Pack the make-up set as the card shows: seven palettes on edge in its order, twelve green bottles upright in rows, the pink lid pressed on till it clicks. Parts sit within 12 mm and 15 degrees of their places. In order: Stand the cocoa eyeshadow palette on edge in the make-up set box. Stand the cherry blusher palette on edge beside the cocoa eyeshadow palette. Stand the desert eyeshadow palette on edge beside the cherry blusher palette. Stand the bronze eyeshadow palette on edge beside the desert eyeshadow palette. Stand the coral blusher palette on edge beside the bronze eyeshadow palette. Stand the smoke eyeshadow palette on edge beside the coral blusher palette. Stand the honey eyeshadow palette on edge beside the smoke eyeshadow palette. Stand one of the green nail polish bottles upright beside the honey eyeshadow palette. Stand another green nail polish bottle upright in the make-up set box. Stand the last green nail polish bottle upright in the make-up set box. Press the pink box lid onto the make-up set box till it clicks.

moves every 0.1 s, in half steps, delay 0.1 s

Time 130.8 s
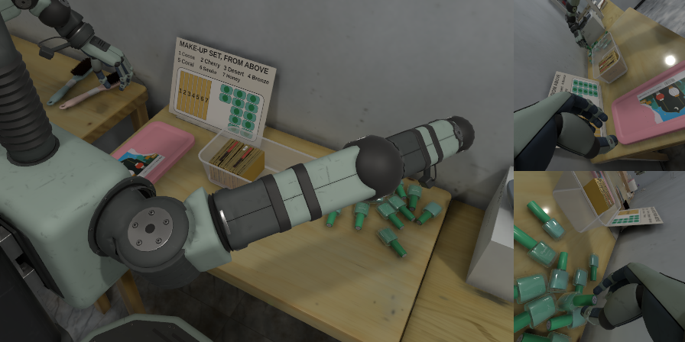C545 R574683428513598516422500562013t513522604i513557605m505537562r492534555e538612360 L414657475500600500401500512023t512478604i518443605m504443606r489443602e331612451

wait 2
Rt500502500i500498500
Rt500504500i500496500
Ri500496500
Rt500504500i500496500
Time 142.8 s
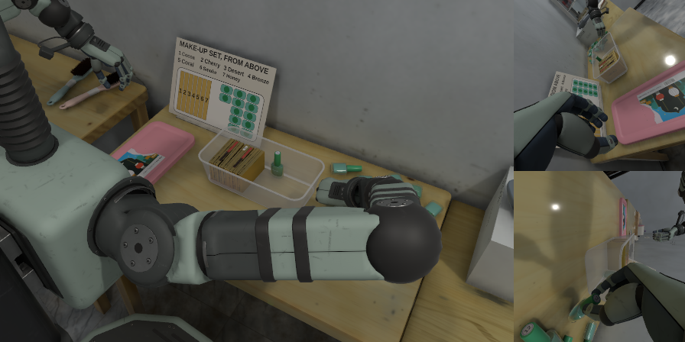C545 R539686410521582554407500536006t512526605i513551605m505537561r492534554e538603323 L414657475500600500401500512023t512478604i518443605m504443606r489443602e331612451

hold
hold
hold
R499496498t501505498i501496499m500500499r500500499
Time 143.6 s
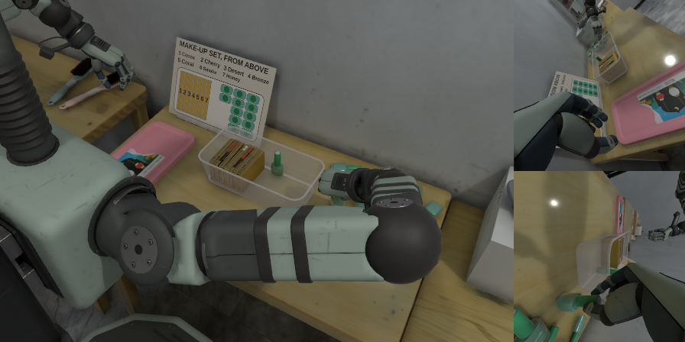C545 R540680412521580556407500536004t513528604i513551606m505537558r492534552e537602322 L414657475500600500401500512023t512478604i518443605m504443606r489443602e331612451

R498426501481506509500r500500498
R494426507478508512500m500500498r500501498
R483430514475508513500e486460527
R460450530476508511500
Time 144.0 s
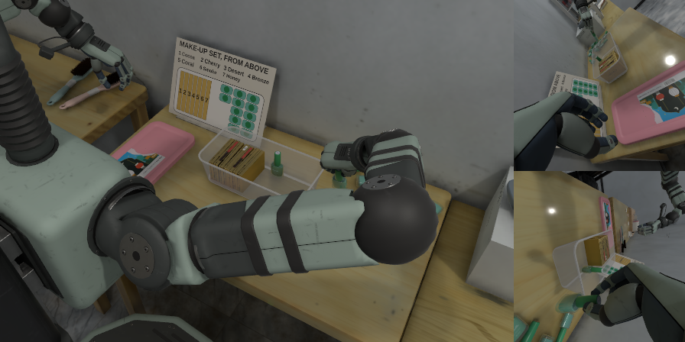C545 R539665413518588543408499540004t513527604i514551605m505537556r492535550e534593322 L414657475500600500401500512023t512478604i518443605m504443606r489443602e331612451

R436472547476508511500
R423486556476506511500
R419490559478506512500
R420492557478508512500
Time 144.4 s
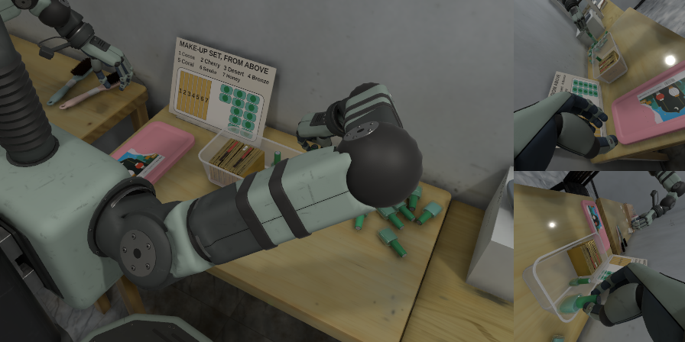C545 R525659423512596525411499545004t513527604i514551605m505537555r492535549e531585335 L414657475500600500401500512023t512478604i518443605m504443606r489443602e331612451

R423492556478508512500
R431498550478508512500
R444506542479508513500
R468506522487504509500
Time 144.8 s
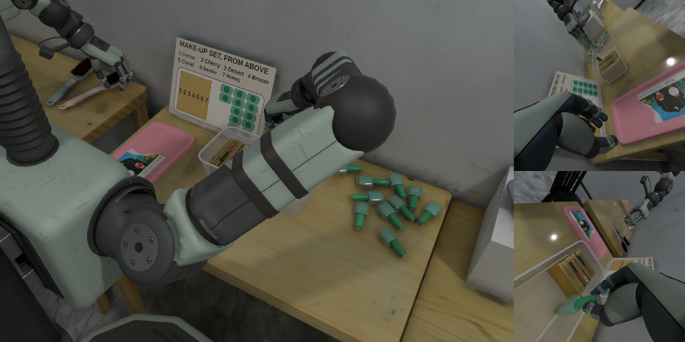C545 R509659434504600507414500550004t513527604i514551605m505537555r492535549e528582352 L413657475500600500401500512023t512478604i518443605m504443606r489443602e331612451

R490502505
hold
hold
hold
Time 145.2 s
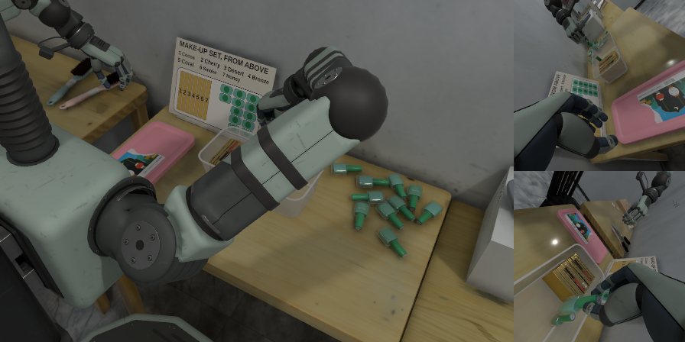C545 R506660436501600503414500551004t513527604i514551605m505537555r492535549e527583358 L413657475500600500401500512023t512478604i518443605m504443606r489443602e331612451

hold
R503500497
hold
R503498497
hold
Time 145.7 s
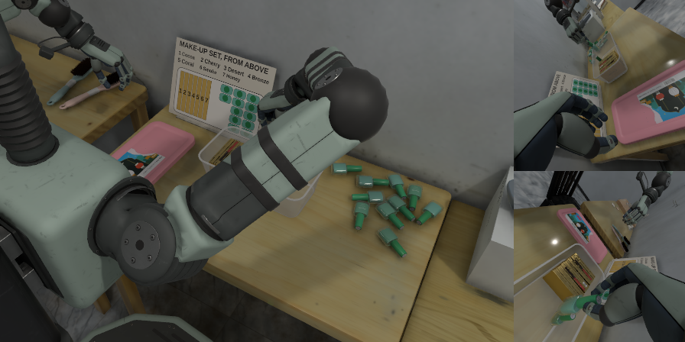C545 R507660436501600503414500551004t513527604i514551605m505537555r492535549e527583357 L413657475500600500401500512023t512478604i518443605m504443606r489443602e331612451

hold
hold
R497508495513502500500
R494518492525502499500e527524464
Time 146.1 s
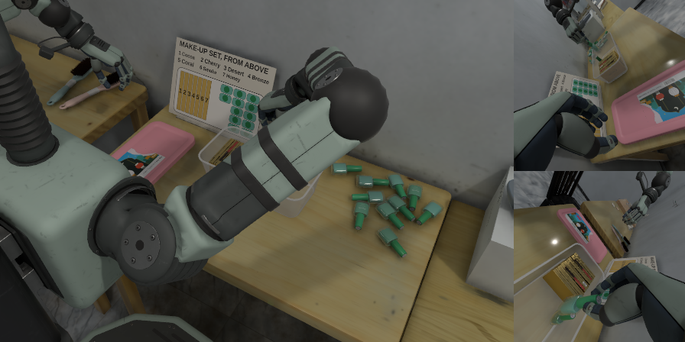C545 R507660436501600503414500551004t513527604i514551605m505537555r492535549e527583357 L413657475500600500401500512023t512478604i518443605m504443606r489443602e331612451

R497530491521502500500e526530475
R500542494510500501500e515526498
R499550498504500501500
R498550499
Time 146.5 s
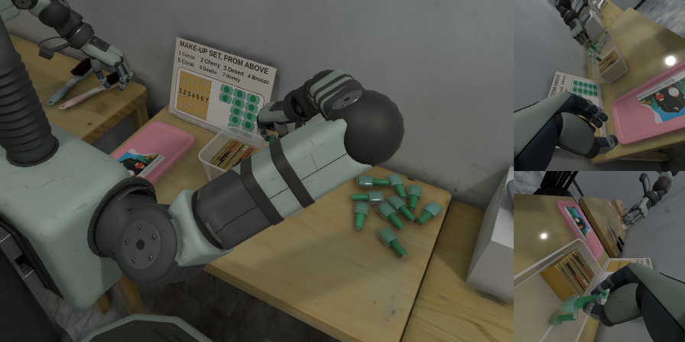C545 R506666435501599516415493552004t513527604i514551605m505537555r492535549e531588353 L414657475500600500401500512023t512478604i518443605m504443606r489443602e331612451

R499550498
R501548498
R502540501
R505530506
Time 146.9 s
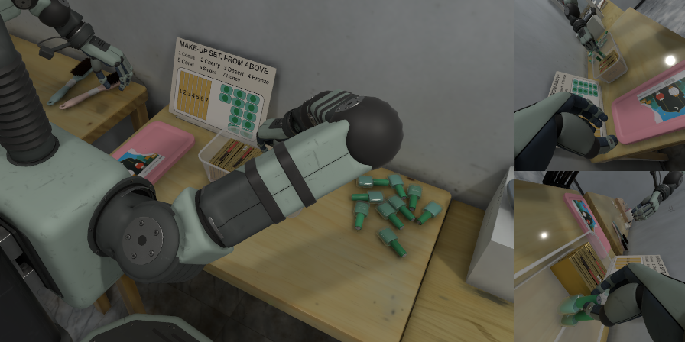C545 R506677435501599517415492552004t513527604i514551605m505537555r492535549e533593356 L413657475500600500401500512023t512478604i518443605m504443606r489443602e331612451

R503520505
R500512500
hold
hold
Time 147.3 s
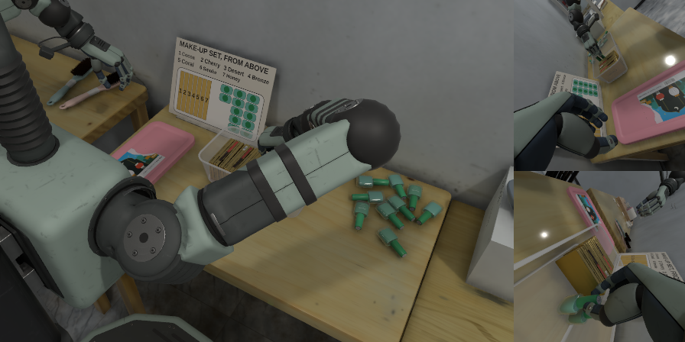C545 R506682436501599517415492552004t513527604i514551605m505537555r492535549e533596359 L413657475500600500401500512023t512478604i518443605m504443606r489443602e331612451

hold
R501500498
Rt500504499i500496499
Rt500501500i500498500
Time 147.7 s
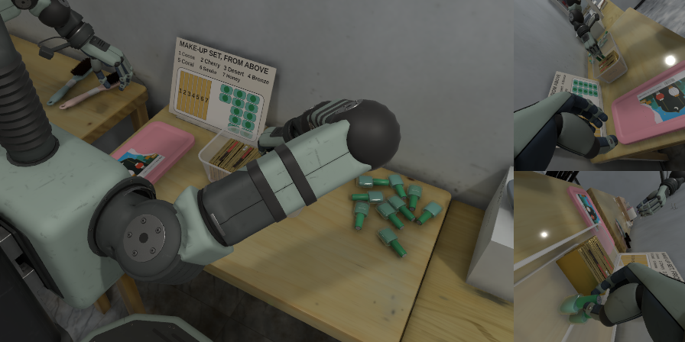C545 R506683436501599517415492552004t513527604i514551605m505537555r492535549e533596359 L413657475500600500401500512023t512478604i518443605m504443606r489443602e331612451

Rt500499500i500501500
hold
Rt500499500i500501500
Rt500499500i500501500
Rt500497500i500503500
Ri500503500
Ri500504500m500500501r500500501
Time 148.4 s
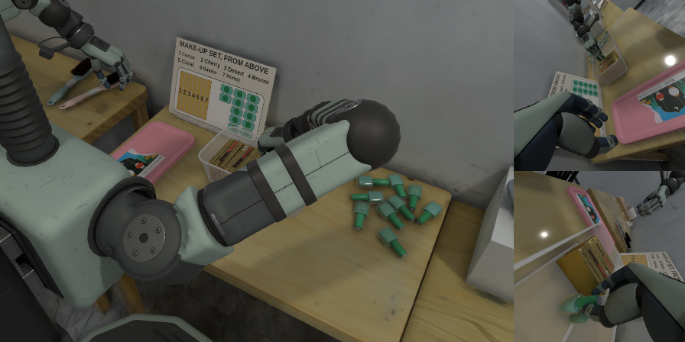C545 R507683436501599517415492552008t513525604i514553605m505537555r492535549e533596359 L413657475500600500401500512023t512478604i518443605m504443606r489443602e331612451

Ri499503500m500501503r500499503
R499496498t500499500r500499504
R499476498m500501503r500499504
R502456499500502500500m500500502r500500503
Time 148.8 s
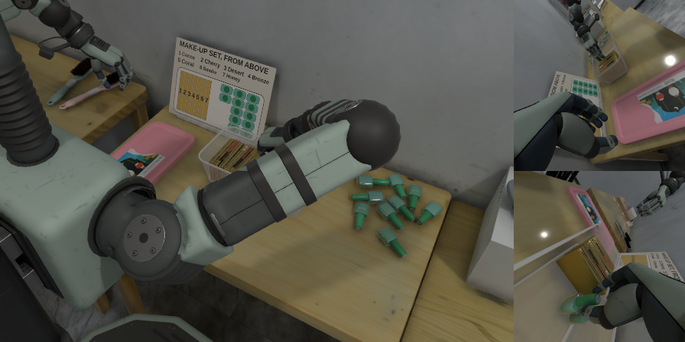C545 R506682436501599517415492552012t513523604i513557605m505538558r492534552e533596359 L413657475500600500401500512023t512478604i518443605m504443606r489443602e331612451

R515448498500514500500m500500502r500500502
R532450497498528499500m500500502
R564470496498536501500
R591492496498538501500e512512472
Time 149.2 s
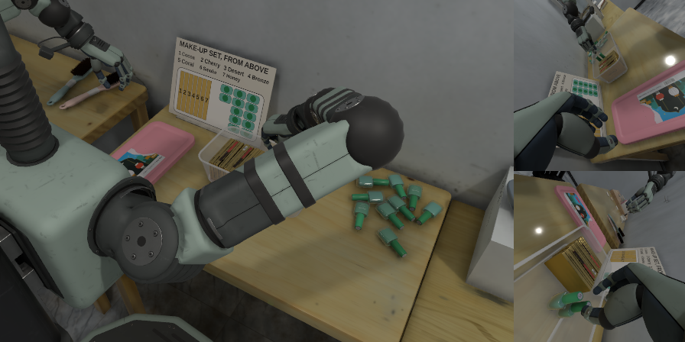C545 R510673436503599516421493561013t513522604i513557605m505538560r492534555e532591354 L413657475500600500401500512023t512478604i518443605m504443606r489443602e331612451

R603502498496536501500m500500501e514520481
R603504498496536501500e511518491
R603504498498536501500m500499501
R601502497498536499500
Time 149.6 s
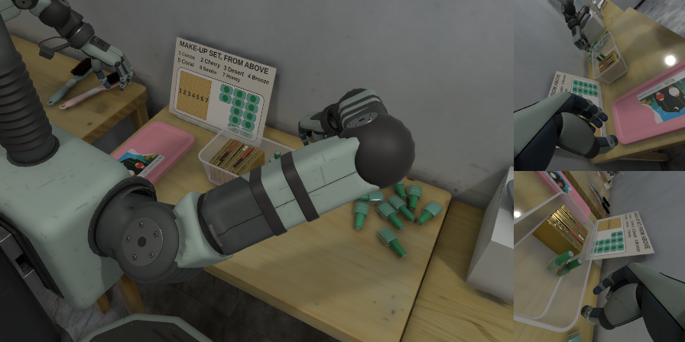C545 R531672436506599511441494580013t513522604i513557605m505538561r492534555e535594349 L414657475500600500401500512023t512478604i518443605m504443606r489443602e331612451

R601502497498536499500
R601502497498536501500m500500501
R601504497498536501500
R599508498496538499500
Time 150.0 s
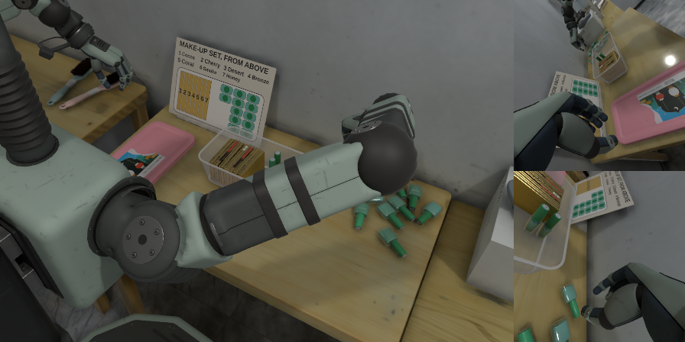C545 R554673436507599507465496593012t513522604i513557605m506537562r492534555e536597349 L413657475500600500401500512023t512478604i518443605m504443606r489443602e331612451

R584522498496536499500
R563538498498536499500
R535556500498536499500
R511562499498534499500
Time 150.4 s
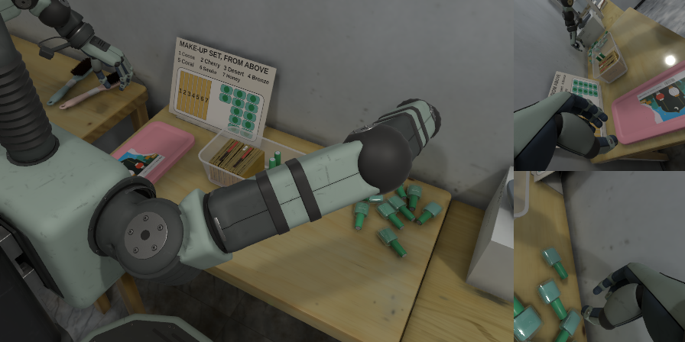C545 R572678436509600502492498600012t513522604i513557605m506537563r492534555e537603354 L414657475500600500401500512023t512478604i518443605m504443606r489443602e331612451

R501540498498522499500
hold
hold
hold
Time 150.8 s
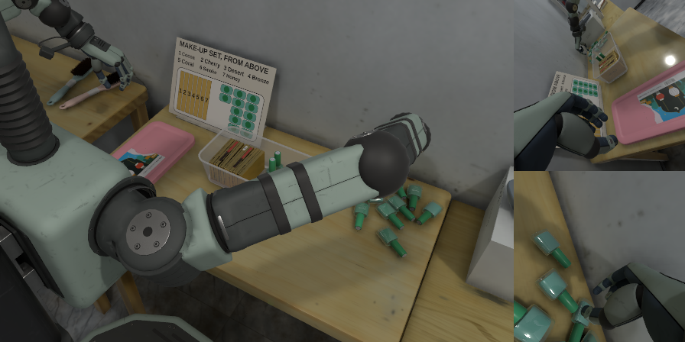C545 R574687436509600499508500600012t513522604i513557605m506537563r492534555e538606356 L414657475500600500401500512023t512478604i518443605m504443606r489443602e331612451

hold
hold
R496498499
hold
hold
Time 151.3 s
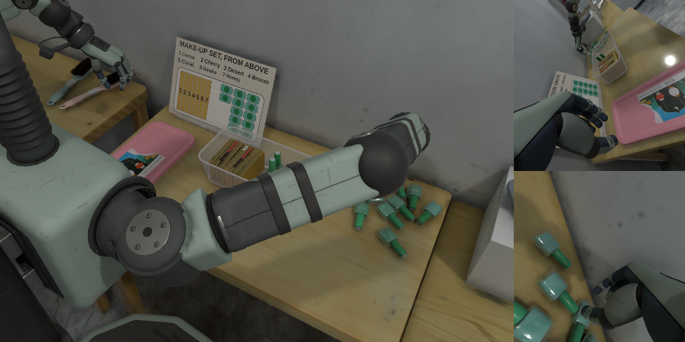C545 R574687436509600499508500600012t513522604i513557605m506537563r492534555e538606356 L414657475500600500401500512023t512478604i518443605m504443606r489443602e331612451

hold
R499514496
R498530491500502500500
R498536491
R498532493
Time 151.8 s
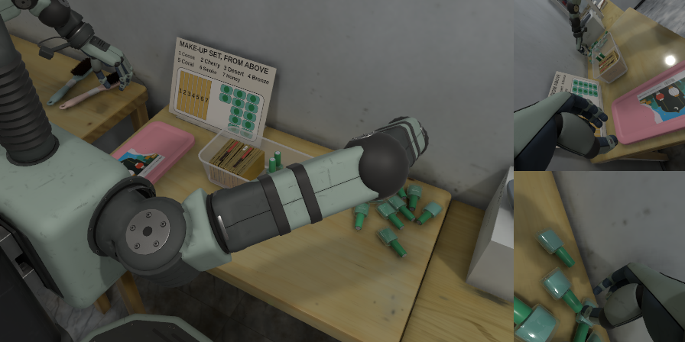C545 R574690435509600499509500600012t513522604i513557605m506537563r492534555e538608356 L413657475500600500401500512023t512478604i518443605m504443606r489443602e331612451

R499528496
R499522498
R498512499
hold
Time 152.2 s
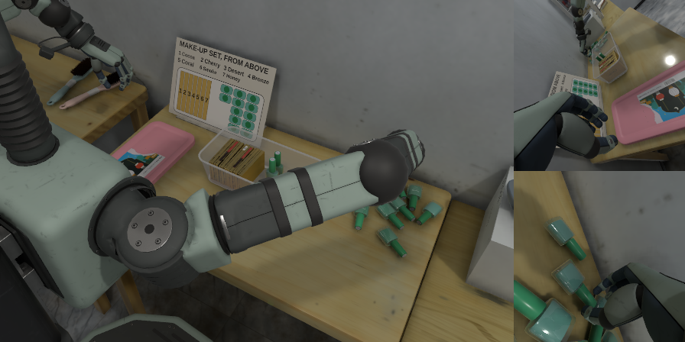C545 R573697434509600499509500600012t513522604i513557605m506537563r492534555e539611357 L414657475500600500401500512023t512478604i518443605m504443606r489443602e331612451

R499500498
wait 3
Rt500502501i500496500
Rt500504501i500494500
Rt500504500
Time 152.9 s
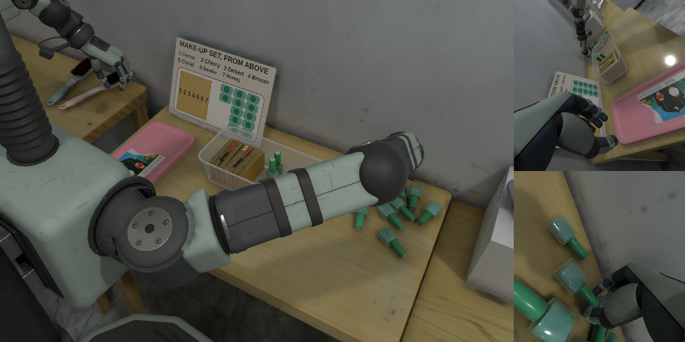C545 R573697434509600499509500600011t513523605i513556606m506537563r492534555e539612357 L414657475500600500401500512023t512478604i518443605m504443606r489443602e331612451

Rt500506500i501494500
Rt500506500i501494500
Rt500501500i500496500
Rt500501499i500497499m500500499
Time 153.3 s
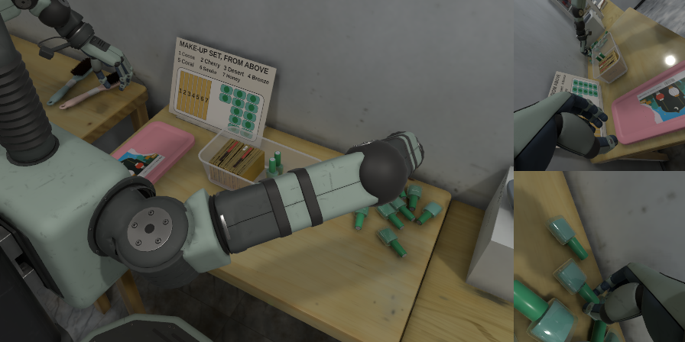C545 R573697434509600499509500600005t513527605i513551606m506537563r492534555e539612357 L414657475500600500401500512023t512478604i518443605m504443606r489443602e331612451

R499500498r500500499
Ri500498499
Rm500500499
hold
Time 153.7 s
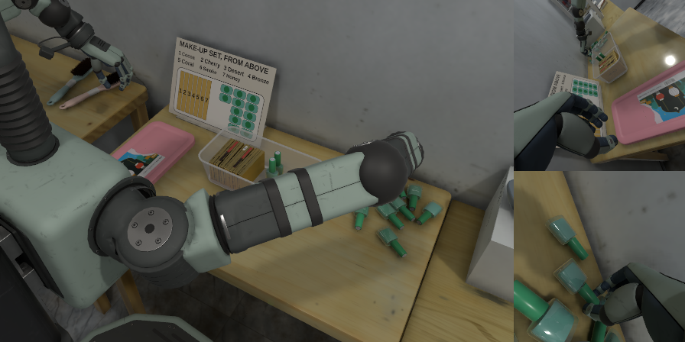C545 R573697434509600499509500600005t512526605i513551606m506537562r492534554e539612357 L414657475500600500401500512023t512478604i518443605m504443606r489443602e331612451

hold
R496482499502500509500
R492464500502500520500
R485454500503500526500
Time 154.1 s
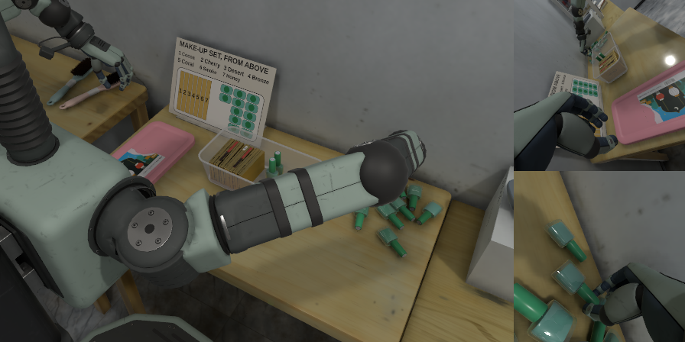C545 R573695435504600500509500600005t512526605i513551606m506537561r492534554e539611357 L414657475500600500401500512023t512478604i518443605m504443606r489443602e331612451

R477458499502500528500
R470464502503500526500
R468468501503500524500
R479480500501500517500
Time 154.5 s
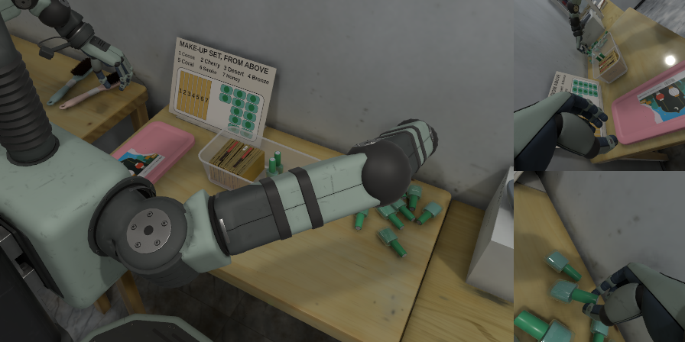C545 R567687435484599501509500600005t512526605i513551606m506537561r492534554e539609355 L414657475500600500401500512023t512478604i518443605m504443606r489443602e331612451

hold
Ri500499499
hold
Rt501504499i501497499
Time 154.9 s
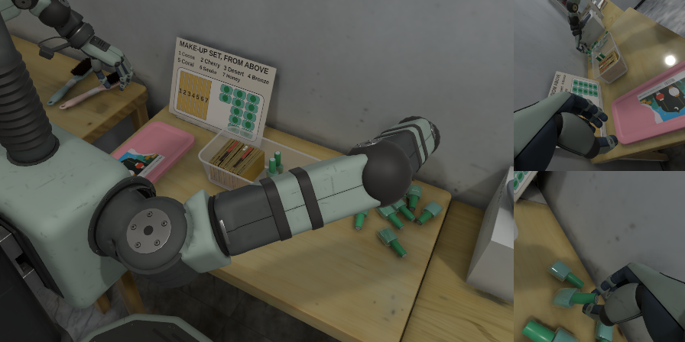C545 R565685435479598501509500600005t512526605i513551605m506537561r492534554e539609355 L414657475500600500401500512023t512478604i518443605m504443606r489443602e331612451

R499498498t501507498i501494498m500500498r500500498
R499490498m500500497
R499464498r500500498
R499436498502498499500m500500497r500500498e497476489
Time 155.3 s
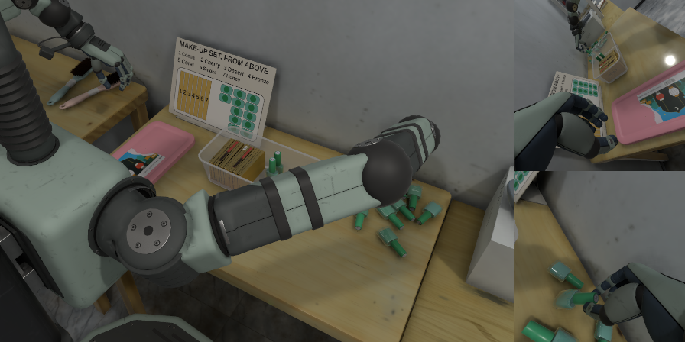C545 R565684435479598501509501600004t513527604i513550605m506537559r492534553e539608354 L414657475500600500401500512023t512478604i518443605m504443606r489443602e331612451

R497420497507480490500r500500498
R492420498510462480500m500500497r500500498
R480424498512454474500
R463432497512452474500
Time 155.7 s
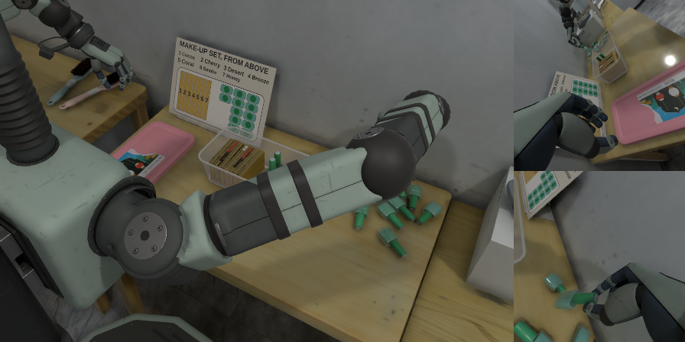C545 R565668435489599504490495599004t513527604i513550605m506537556r492534550e537601351 L414657475500600500401500512023t512478604i518443605m504443606r489443602e331612451

R432454496512452474500r500501499
R403478496512452474500
R390490496512452474500
R388494498512452474500e489478482
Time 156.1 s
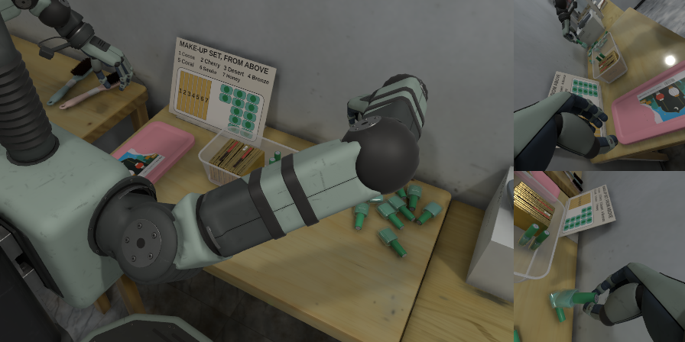C545 R549659435505599513454491588004t513527604i513550605m506537555r492535549e535592345 L414657475500600500401500512023t512478604i518443605m504443606r489443602e331612451

R388494498511452476500
R392496497511452476500r500501499
R403502496512452474500m500500499
R420510495511456476500
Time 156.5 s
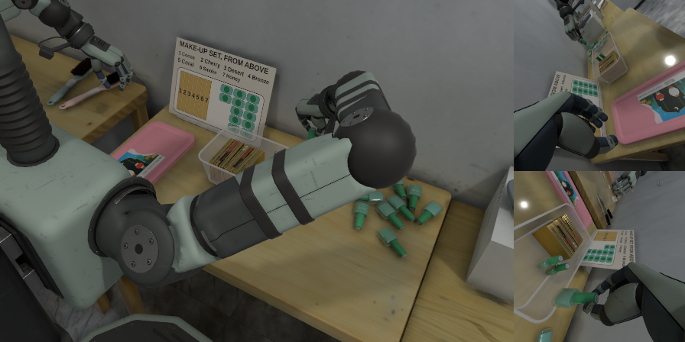C545 R525658435517595526424496565004t513527604i513550605m506537555r492535549e532587342 L414657475500600500401500512023t512478604i518443605m504443606r489443602e331612451

R453508496508472488500
R486502498503490497500
hold
R501498498
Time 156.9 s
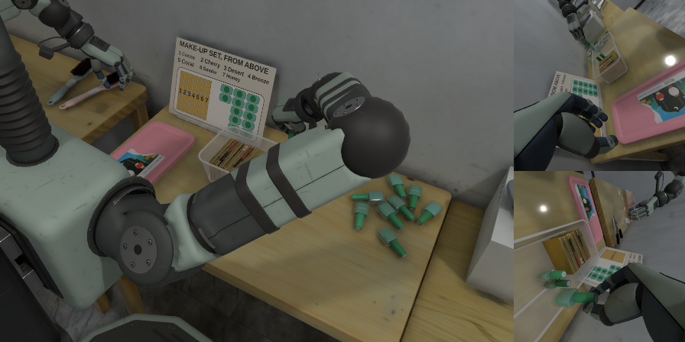C545 R517660435520592534414500551004t513527604i513550605m506537554r492536548e530584344 L413657475500600500401500512023t512478604i518443605m504443606r489443602e331612451

hold
hold
hold
hold
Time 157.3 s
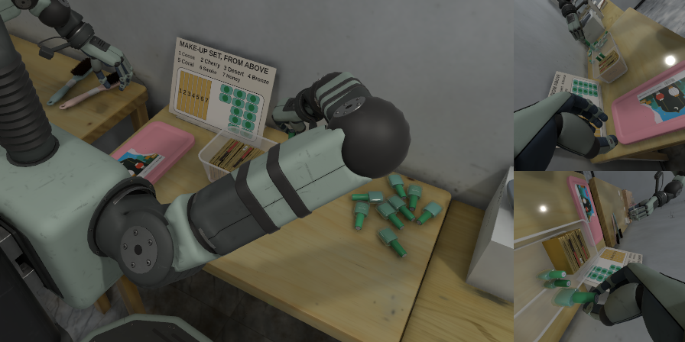C545 R517660435520592534414500551004t513527604i513550605m506537554r492536548e530584344 L413657475500600500401500512023t512478604i518443605m504443606r489443602e331612451

hold
R502518499505504504500
R506540500508508507500
R506552500507506506500
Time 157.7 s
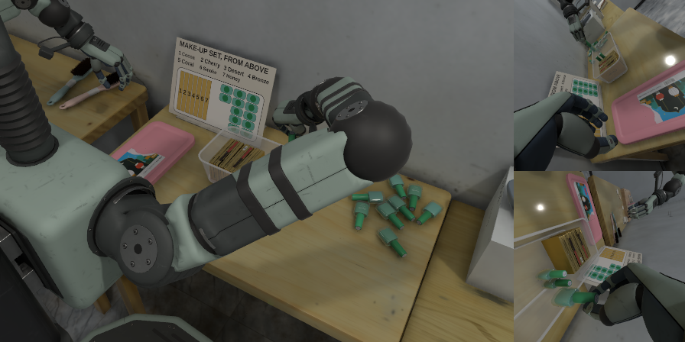C545 R517662435519592535415497553004t513527604i513550605m506537554r492536548e531585344 L413657475500600500401500512023t512478604i518443605m504443606r489443602e331612451

R502556499
R499558498
R498554499
R499542504e511528520
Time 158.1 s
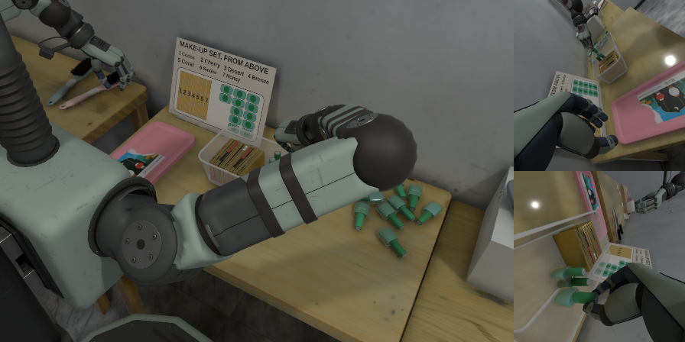C545 R518675436518591537416494554004t513527604i513550605m506537554r492536548e534592346 L414657475500600500401500512023t512478604i518443605m504443606r489443602e331612451

R500532506
R499520504
R500512500
hold
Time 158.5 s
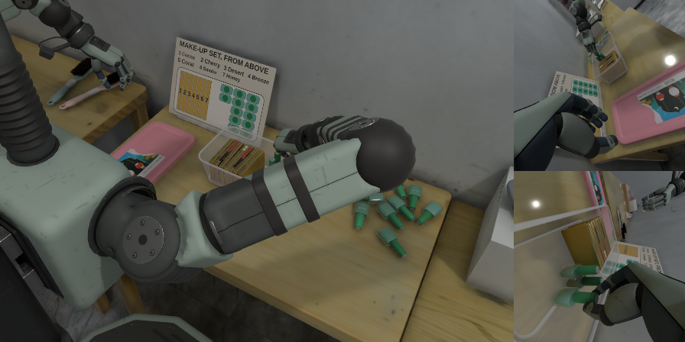C545 R518681437518591537416494554004t513527604i513550605m506537554r492536548e536596350 L414657475500600500401500512023t512478604i518443605m504443606r489443602e331612451

hold
R499500498
hold
Rt501504499i501496499
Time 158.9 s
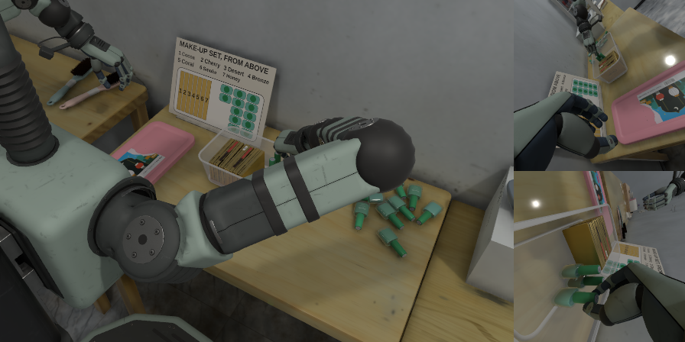C545 R518682437518591537416494554004t513527604i513550605m506537554r492536548e536597350 L413657475500600500401500512023t512478604i518443605m504443606r489443602e331612451

Rt500501500i500499500
Rt500499500i500501500
hold
Rt500499500i500501500
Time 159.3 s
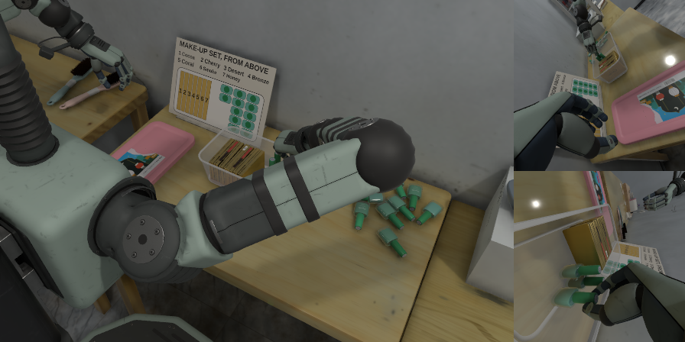C545 R518682437518591537416494554005t513526604i513551605m506537554r492536548e536597350 L413657475500600500401500512023t512478604i518443605m504443606r489443602e331612451

Rt500499500
Rt500497500i500503500
Rt500497500i500503500
Ri500503500
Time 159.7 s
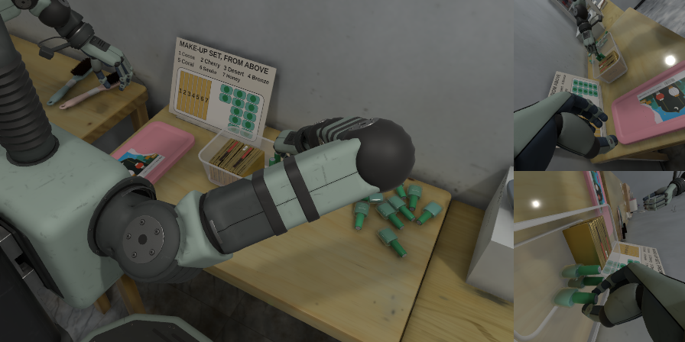C545 R518682437518591537416494554008t513524604i513553605m506537554r492536548e536597350 L413657475500600500401500512023t512478604i518443605m504443606r489443602e331612451

Rt500498500i500503500m500501503r500499503
Ri499502500m500500504r500499504
Rm500500505r500499505
R501494498r500499504
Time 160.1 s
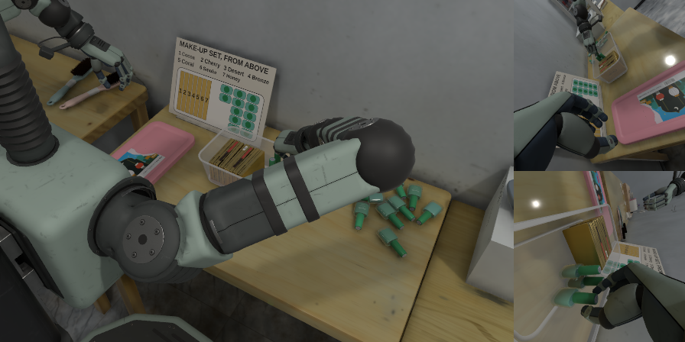C545 R518682437518591537416494554012t513522604i513556605m506537557r492535551e536597350 L413657475500600500401500512023t512478604i518443605m504443606r489443602e331612451

R501476498i500501500r500499503
R502456494m499500502
R517450478503494497500
R536458457506490495500
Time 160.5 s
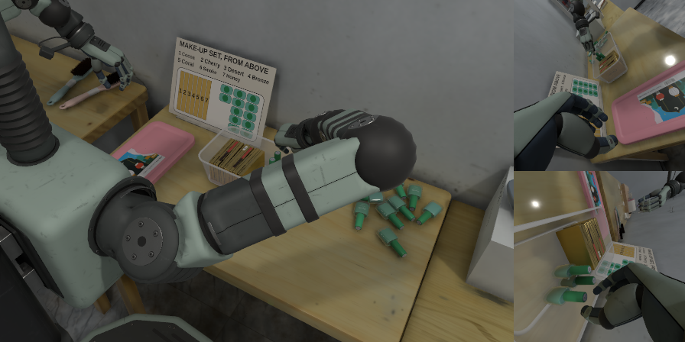C545 R518676436518591537416495554013t513522604i513557605m505537560r492534555e535594348 L413657475500600500401500512023t512478604i518443605m504443606r489443602e331612451

R556478438507488496500m500500501
R571498425508488494500
R576508421506488493500m500500501e507526427
R574508420506488493500e503526434
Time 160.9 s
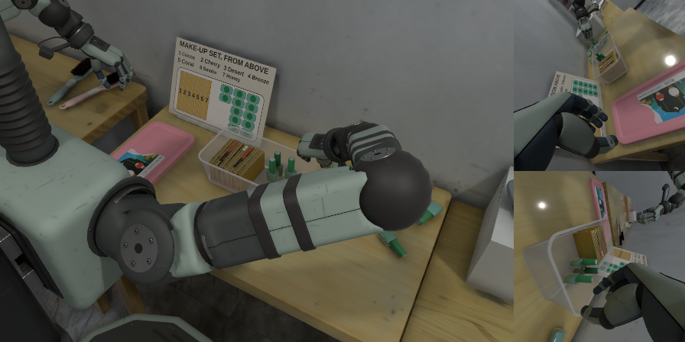C545 R531672423518588544411496546013t513522604i513558605m505537561r492534555e536594334 L414657475500600500401500512023t512478604i518443605m504443606r489443602e331612451

R576508421506488493500
R574510422506488493500
R560528432506488493500
R545548449506488493500
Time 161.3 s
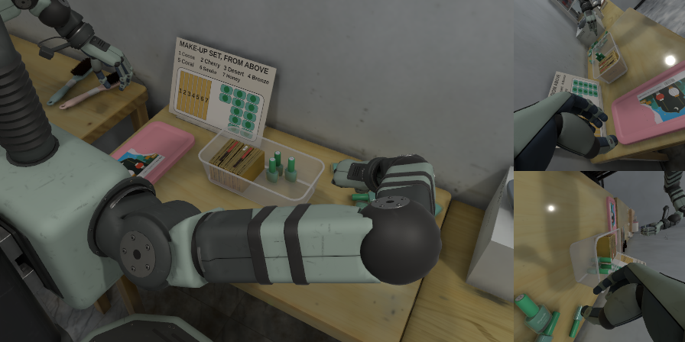C545 R548675406518584551407498537013t513522604i513558605m505537562r492534555e536599320 L414657475500600500401500512023t512478604i518443605m504443606r489443602e331612451

R525564472506488493500
R509566490506488495500
R501542498503494497500
R498514499
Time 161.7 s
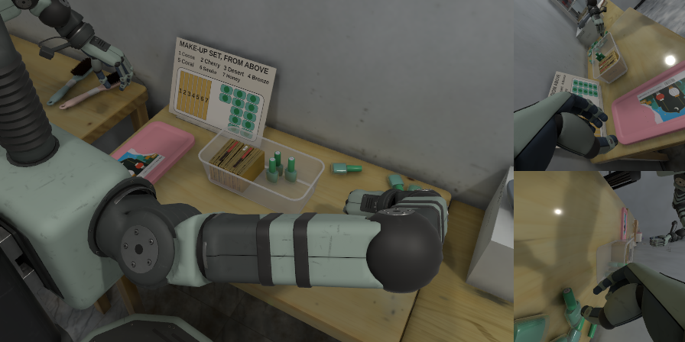C545 R553688401516581556404499529013t513522604i513558605m505537562r492534555e538604321 L414657475500600500401500512023t512478604i518443605m504443606r489443602e331612451

hold
hold
hold
hold
R500518500
